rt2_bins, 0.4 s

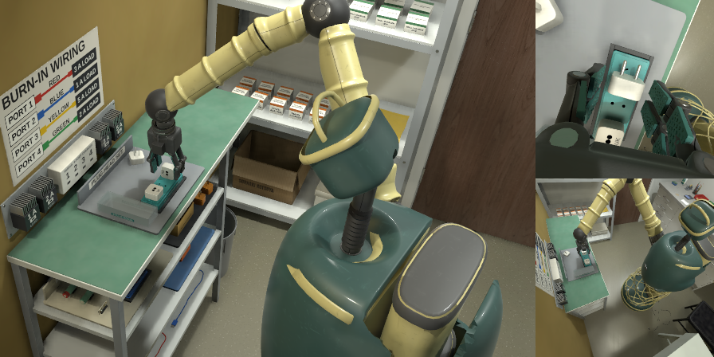R 707 -198 79, 4 -13 -99, -97 -26 -1, 60. Base. Camera -232 854 1203, 39 -67 -63, -82 -56 9

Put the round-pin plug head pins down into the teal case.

0 127 134 125 74 113 130 118 128 128 128
